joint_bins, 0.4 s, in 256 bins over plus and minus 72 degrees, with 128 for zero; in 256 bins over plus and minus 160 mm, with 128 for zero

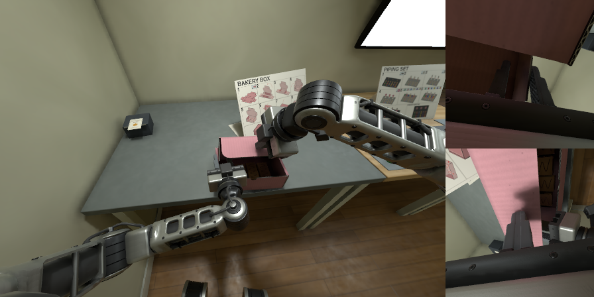R joints 71 38 -68 122 58 -86 -27, 447 -72 1001, 46 24 -86, -84 -18 -50, 0. L joints 23 11 -69 103 -57 -88 82, 468 43 912, 96 26 -12, -26 96 -4, 30. Torso joints 421. Base. Camera 121 7 1297, 71 7 -70, 9 -100 0

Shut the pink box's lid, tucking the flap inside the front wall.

128 128 128 128 128 128 128 0 122 125 124 145 132 113 117 70 127 128 128 128
